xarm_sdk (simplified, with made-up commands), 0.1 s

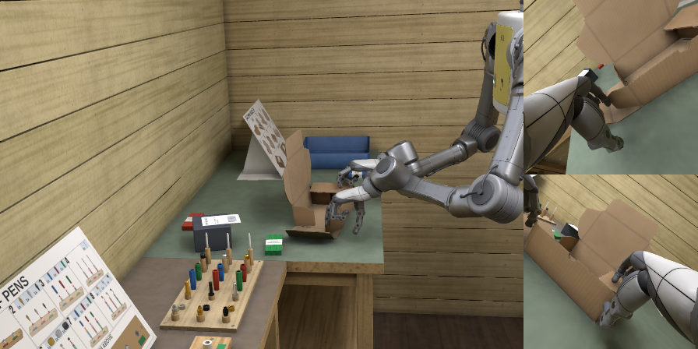R 571 -164 60, 50 10 -86, 84 17 51, 27, tips 15 21 122, 17 81 123, 7 47 80, -11 43 71. L 580 116 42, 20 -3 -98, -97 15 -21, 46, tips 12 -7 134, 16 -93 135, 7 -47 80, -11 -43 71. Base. Camera 500 1900 720, 17 -95 -27, -99 -16 -5
right.set_servo_cartesian([571.4, -163.7, 60.1, 149.4, 0.1, 101.0])
right.set_gripper_position(222)
right.move_thumb(14.8, 20.9, 122.2)
right.move_index(16.7, 81.2, 123.4)
right.move_middle(6.8, 47.3, 80.3)
right.move_ring(-10.6, 43.2, 71.4)
left.set_servo_cartesian([580.5, 116.1, 41.6, -168.1, 0.1, -98.8])
left.set_gripper_position(380)
left.move_thumb(11.5, -7.4, 134.0)
left.move_index(16.0, -93.3, 135.1)
left.move_middle(6.6, -46.7, 80.3)
left.move_ring(-10.6, -43.2, 71.4)
base.move(0.0, 0.0, 0.0)

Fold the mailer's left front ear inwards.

right.set_servo_cartesian([571.0, -164.9, 54.7, 150.1, -0.1, 101.0])
right.set_gripper_position(201)
right.move_thumb(14.3, 21.3, 122.0)
right.move_index(17.4, 75.6, 123.4)
right.move_middle(6.9, 47.3, 80.4)
right.move_ring(-10.6, 43.2, 71.8)
left.set_servo_cartesian([592.0, 102.0, 41.6, -168.1, 0.2, -98.8])
left.set_gripper_position(385)
left.move_thumb(11.4, -7.6, 134.0)
left.move_index(17.0, -95.3, 135.0)
left.move_middle(6.6, -47.2, 80.2)
left.move_ring(-10.6, -43.2, 71.8)
